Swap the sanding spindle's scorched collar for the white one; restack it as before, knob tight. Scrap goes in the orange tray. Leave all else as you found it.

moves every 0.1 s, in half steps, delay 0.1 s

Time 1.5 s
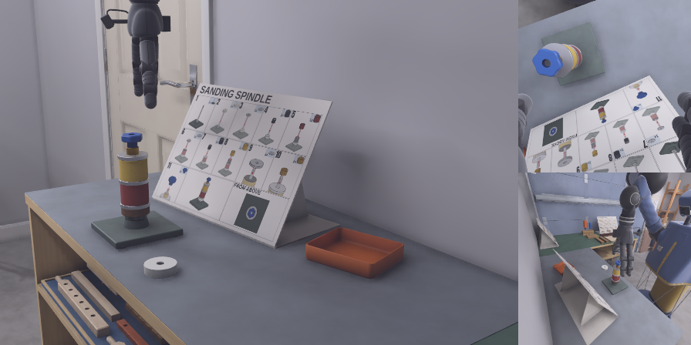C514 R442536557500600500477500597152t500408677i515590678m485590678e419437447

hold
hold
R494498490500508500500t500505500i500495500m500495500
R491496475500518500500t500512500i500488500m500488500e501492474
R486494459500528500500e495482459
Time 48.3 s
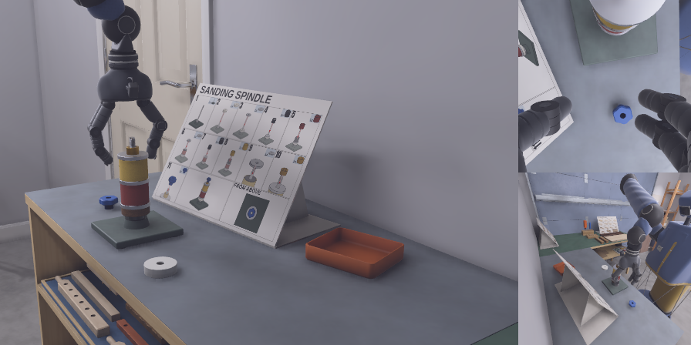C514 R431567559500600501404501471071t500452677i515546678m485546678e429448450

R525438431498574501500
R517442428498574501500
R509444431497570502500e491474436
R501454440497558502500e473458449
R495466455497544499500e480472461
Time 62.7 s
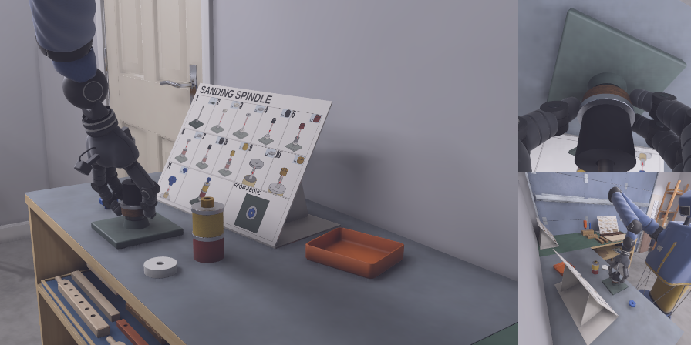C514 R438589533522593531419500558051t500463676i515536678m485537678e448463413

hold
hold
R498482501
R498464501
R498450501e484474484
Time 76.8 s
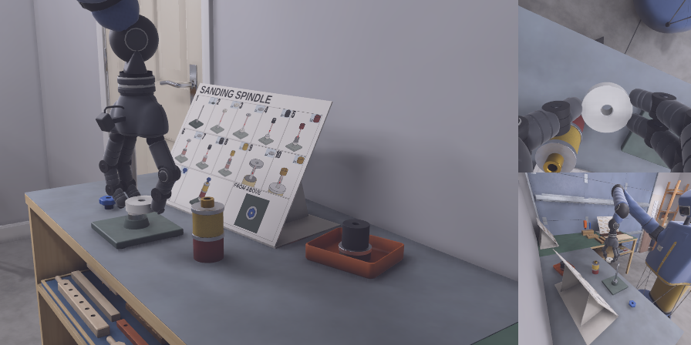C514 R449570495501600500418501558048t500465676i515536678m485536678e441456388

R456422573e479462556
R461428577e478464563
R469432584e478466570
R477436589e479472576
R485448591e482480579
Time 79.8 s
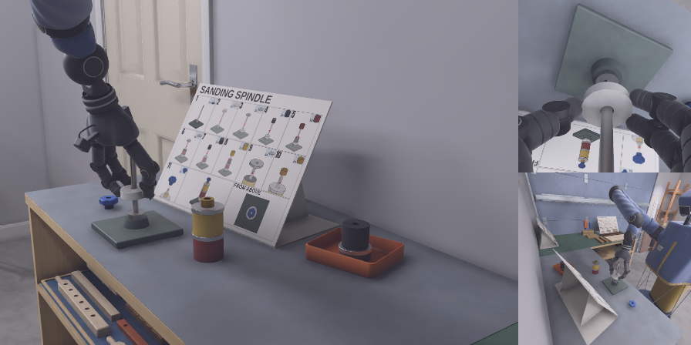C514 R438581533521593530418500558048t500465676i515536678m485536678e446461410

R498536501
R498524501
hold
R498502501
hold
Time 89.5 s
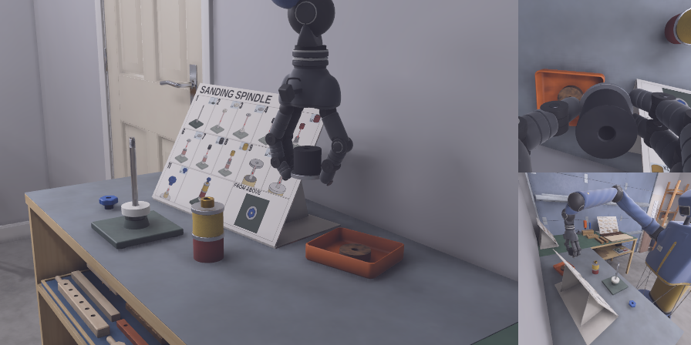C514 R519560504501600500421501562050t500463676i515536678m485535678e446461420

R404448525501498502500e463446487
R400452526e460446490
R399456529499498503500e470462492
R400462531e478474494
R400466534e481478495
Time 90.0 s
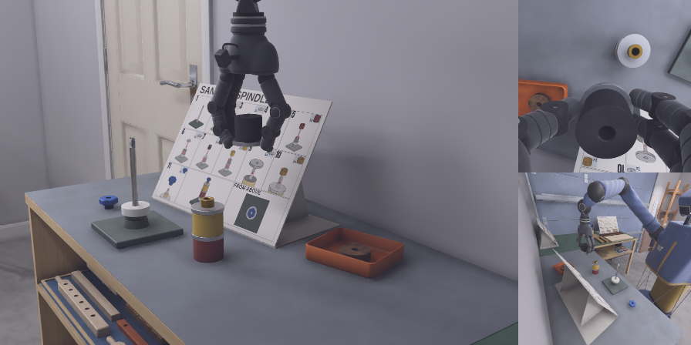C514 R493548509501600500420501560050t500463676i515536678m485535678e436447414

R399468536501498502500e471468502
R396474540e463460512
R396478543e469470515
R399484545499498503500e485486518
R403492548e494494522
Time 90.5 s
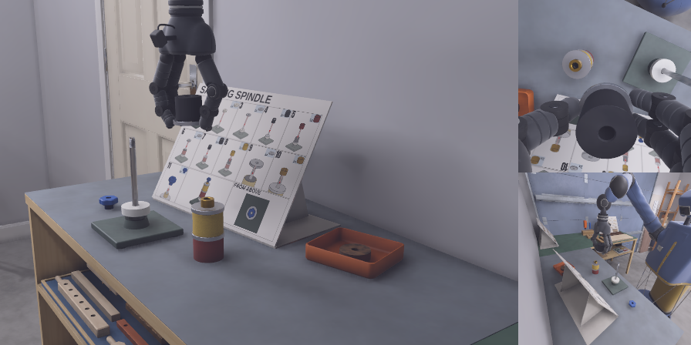C514 R466542519502600500420501560050t500463676i515536678m485535678e427437414

R405498551501498502500e498498524
R408504552501498502500e500502528
R423510546e505508529
R439518539e509512527
R460522527e514514520
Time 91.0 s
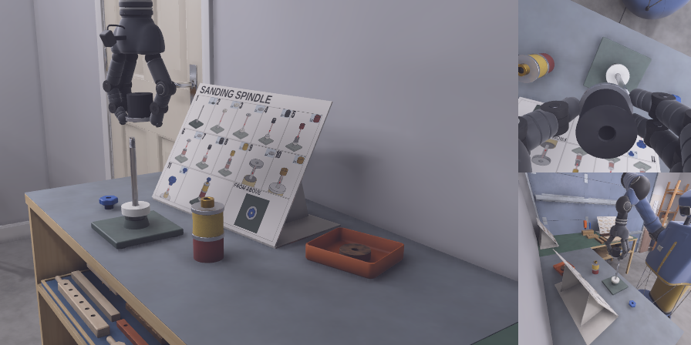C514 R443543531501600500419501558050t500463676i515536678m485535678e425436421

R477522516501498502500e514516513
R489514509e510512506
hold
R497496502
hold
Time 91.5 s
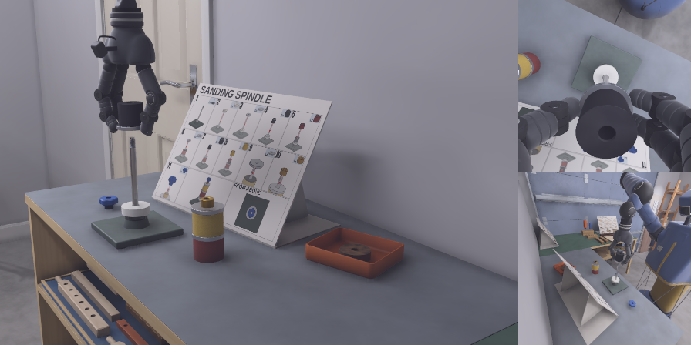C514 R439548534500600500418500558050t500463676i515536678m485535678e427438424

R497500502
R497512502
R497524504
R497526504
R497522502
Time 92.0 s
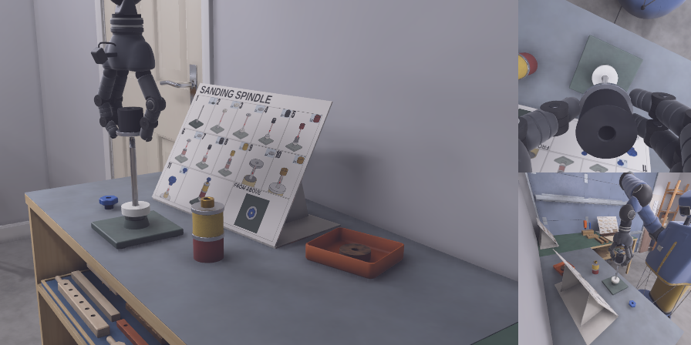C514 R438551534500600500418500558050t500463676i515536678m485535678e428440425

R496518500
R498522501
R499536503
R498552501e522526511
R498564501e525530511
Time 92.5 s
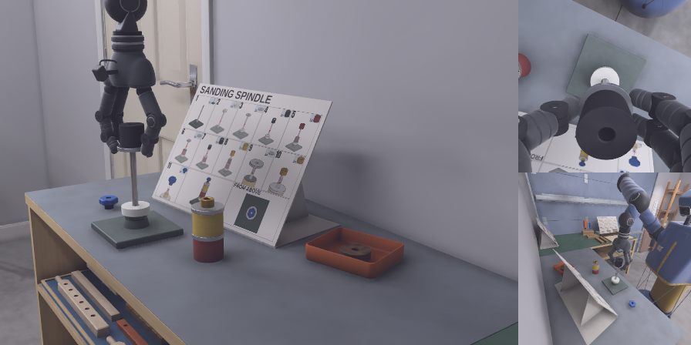C514 R438560534500600500418500558050t500463676i515536678m485535678e432444426

R497564502502500499500
R496550500508500493500
R496534497516500488500
R495528496524500482500
R494530497528500480500
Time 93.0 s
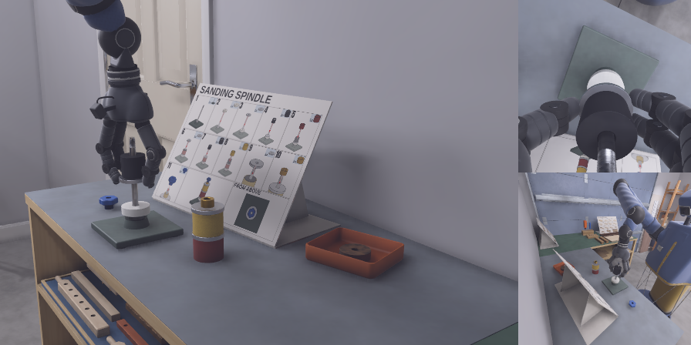C514 R438574534506600508418500558050t500463676i515536678m485535678e439451424

R495528498524500482500
R496526497520500486500e516520463
R496528500514500492500
R497532502
R497530502
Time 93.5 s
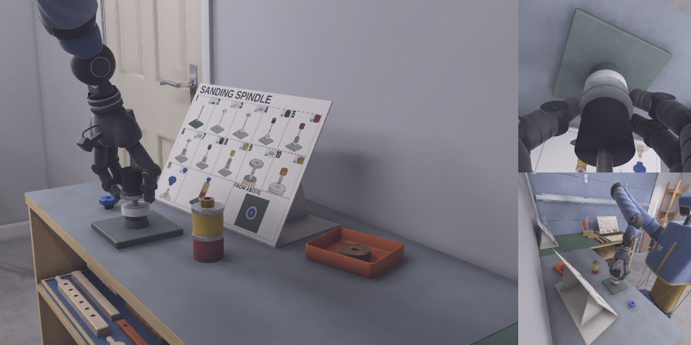C514 R438582534518595525418500558050t500463676i515535678m485535678e443456414

R498522501
R498510501
hold
hold
hold
hold
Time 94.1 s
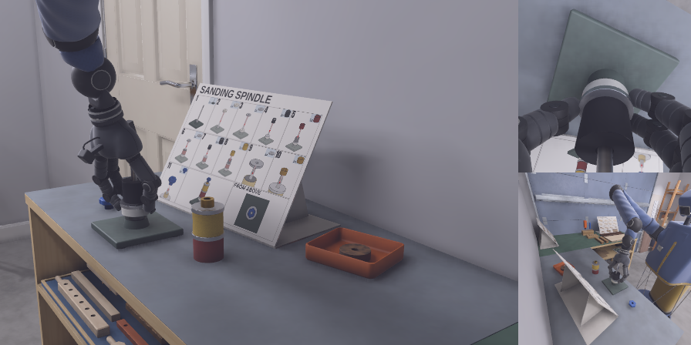C514 R438587534518595525418500558050t500463676i515535678m485535678e446460415

hold
R499500503
hold
R498498501
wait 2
Rt500505499i500497499m500496499
Rt500499500i500499500m500499500
Rt500498500i500502500m500502500
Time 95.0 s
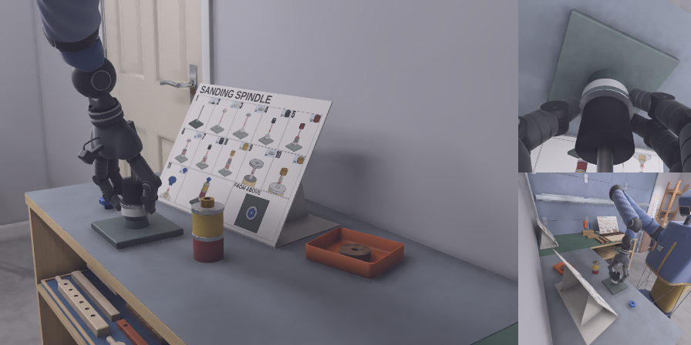C514 R438587534518595525418500558050t500463676i515535678m485535678e446460415

Rt500497500i500503500m500503500
Rt500497500i500504500m500504500
Rt500493500i500508500m500508500
Rt500492500i500509500m500509500
hold
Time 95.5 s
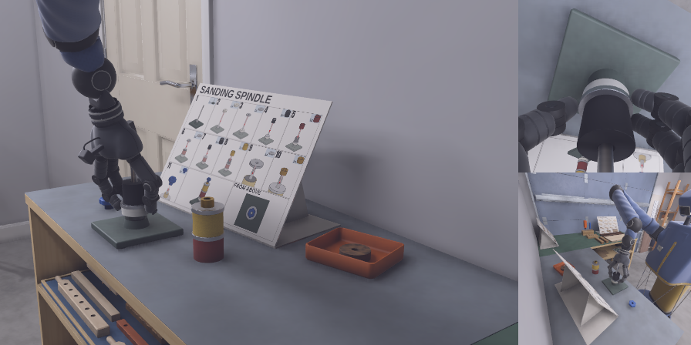C514 R438587534518595525418500558059t500458677i515539678m485540679e446460415

hold
Rm500501499
hold
hold
R488482486
R473464469
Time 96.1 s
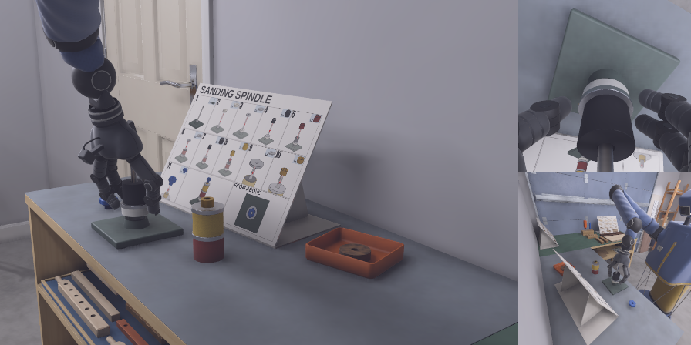C514 R438587533518595525418500558072t500452676i515546678m485546678e446460415

R462446453e474462450
R458440446e468458440
R469442449497500502500
R492452457493500504500
R525456463491500508500
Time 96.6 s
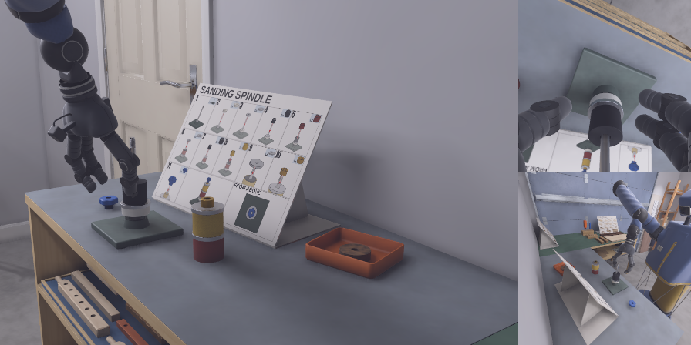C514 R430573520518595525418500558072t500452676i515546678m485546678e439451402

R558460465487500510500
R582466465485500511500e493496472
R592474469484500509500e496496489
R599484472484500509500e502502503
R603492474484500509500e507506517
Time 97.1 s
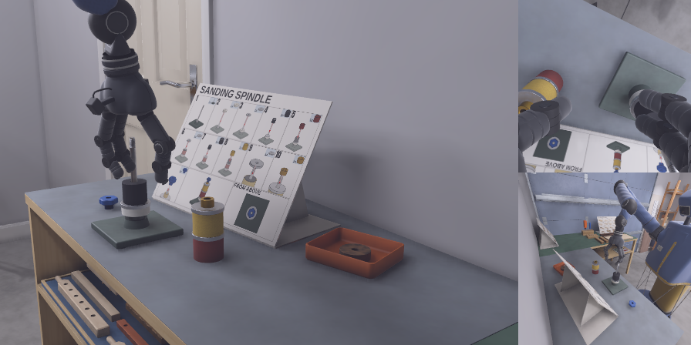C514 R449564510509599514418500557072t500452676i515546678m485546678e436449393

R603502474484500509500e510508529
R597508477484502509500e511508540
R581510484488502507500e512510541
R562510488490500503500e512508537
R531508494
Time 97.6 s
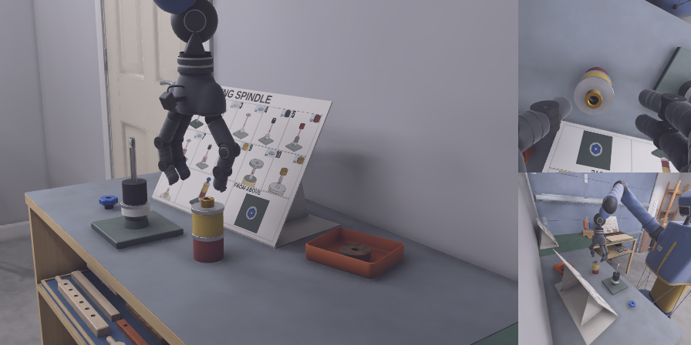C514 R475566504500600502419499558072t500452676i515546678m485546678e438450399

R508502498
R498496501499500498500
hold
hold
R497522502
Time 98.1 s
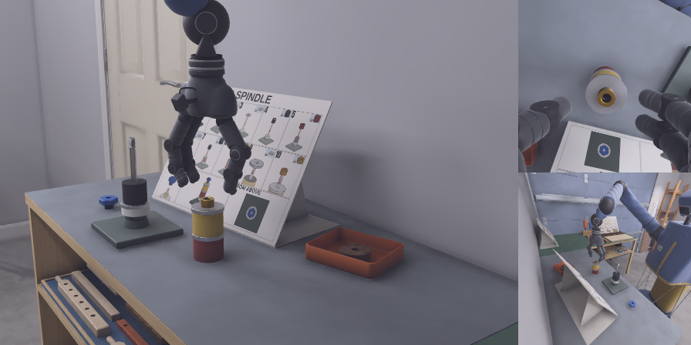C514 R477566503500600500418500558072t500452676i515546678m485546678e439451402

R497546502
R498566501
R498576501e527540508
R497578502
R496572500
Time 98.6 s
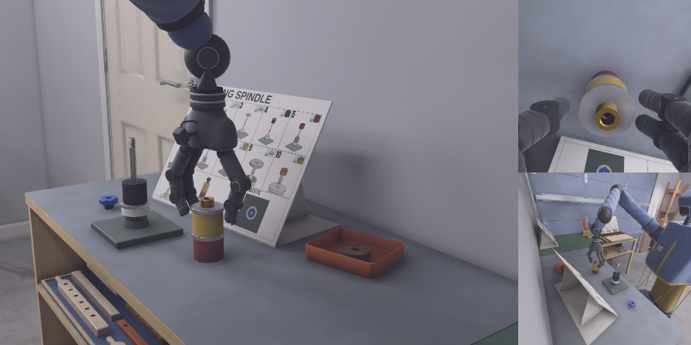C514 R478582503500600500418500558072t500452676i515546678m485546678e444458403

R497560502
R498546501
R498524501
hold
R497498502
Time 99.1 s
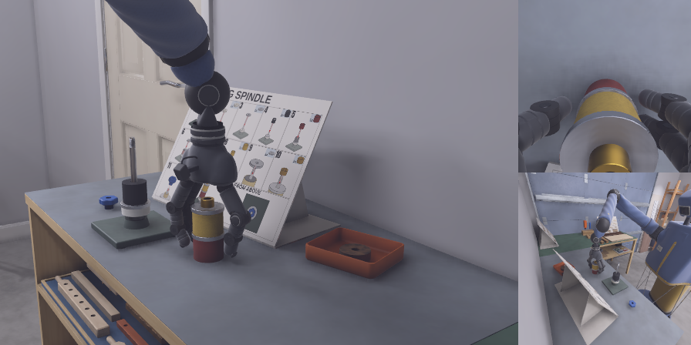C514 R477595503500600500418500558072t500452676i515546678m485546678e449466405

hold
R498498501
R498496501
R497494499t500504500i500496500m500496500
Rt500505500i500495500m500495500
R498496501t500505500
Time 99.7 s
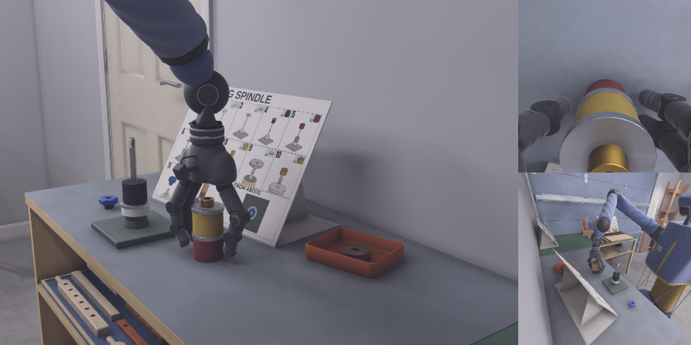C514 R477595503500600500418500558069t500454677i515545678m485545678e449466404

Rt500505500i500495500m500495500
Rt500505500i500495500m500495500
Rt500505500i500495500
Rt500505500i500495500m500495500
Rt500505500i500495500m500495500
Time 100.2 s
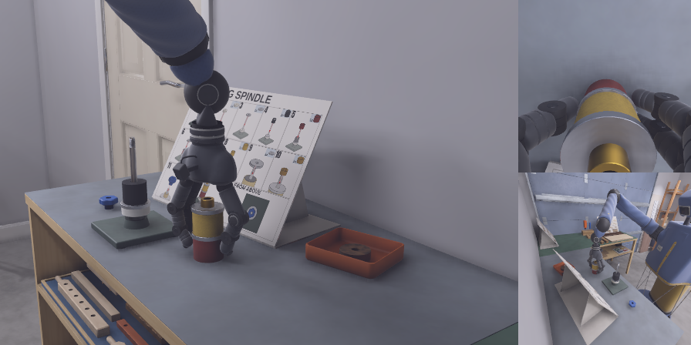C514 R477595503500600500418500558055t500461677i515538678m485538678e449466404

Rt500505500i500495500
Rt500501500i500495500m500495500
Rt500502500i500498500m500499500
Rt500508498i500494499m500495499
Rt500514496i500490497m500491498
Rt500516496i500489497m500490498
Rt500516496i500488497m500489498
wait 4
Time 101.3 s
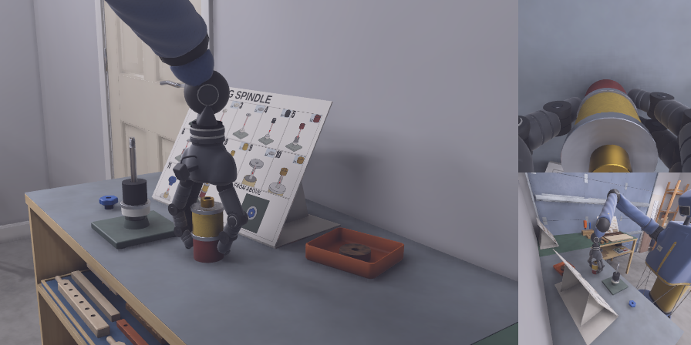C514 R477595503500600500418500558045t500466676i515534678m485534678e449466404

R497496502
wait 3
R498480501
R498462501e489482501
R495444503e482470501
R489430509e478466501
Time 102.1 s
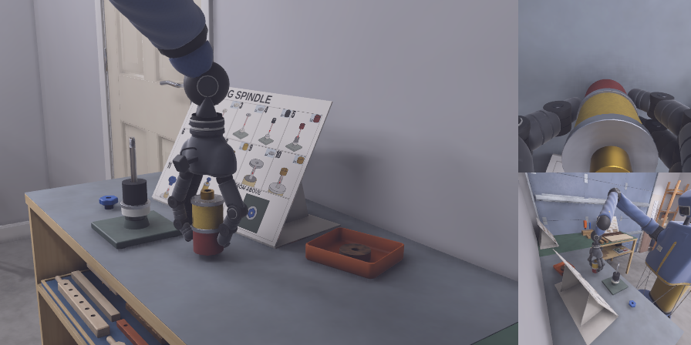C514 R477590503500600500418500558045t500466676i515534678m485534678e448464404

R479418516e475462505
R470412524e472458511
R460410534e470456519
R451416539e470460524
R445418545e470462528
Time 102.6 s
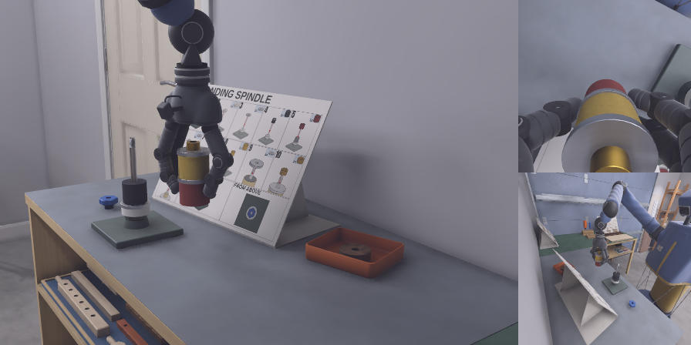C514 R470568509500600500418500558045t500466676i515534678m485534678e440452405

R443424546e471464530
R441428550e471466535
R439432551
R435436552
R434442551
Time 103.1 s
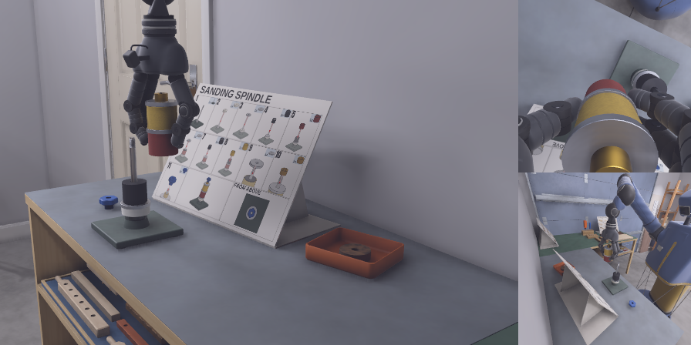C514 R454549522501600500418500558045t500466676i515534678m485534678e431441413

R441454547
R447466541
R458482535e488490527
R467496528
R479512516
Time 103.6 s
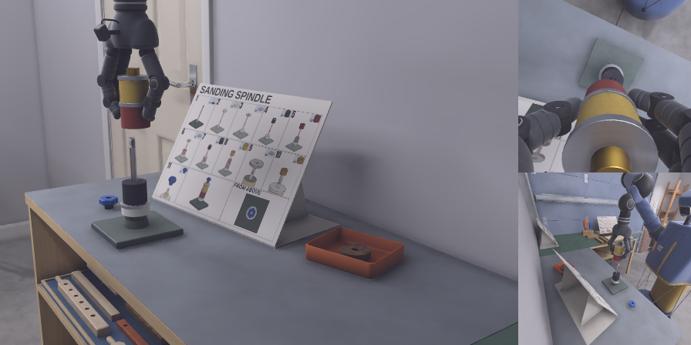C514 R440541532501600500418501558045t500466676i515534678m485534678e425436422

R489522509
R495516503
hold
hold
R497510502
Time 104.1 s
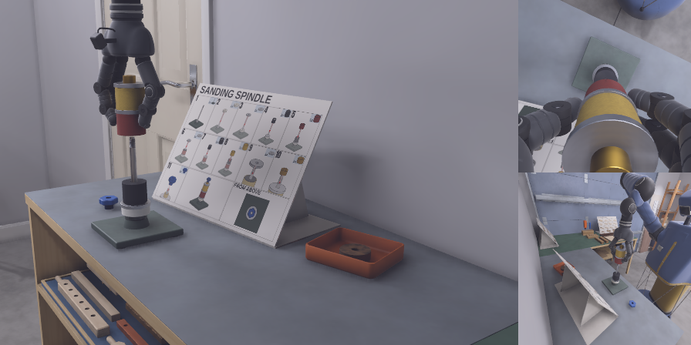C514 R438544534500600500418500558045t500466676i515534678m485534678e427438424

R498526501t500514496m500488497
R500536500
R497538499
R497532499
R496524500e509512504
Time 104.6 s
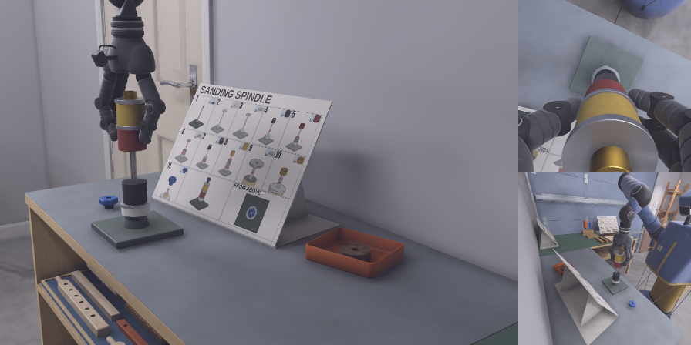C514 R438553534500600500418500558045t500466676i515534678m485533678e430442424

R497518502
R497514502
R498506501
hold
hold
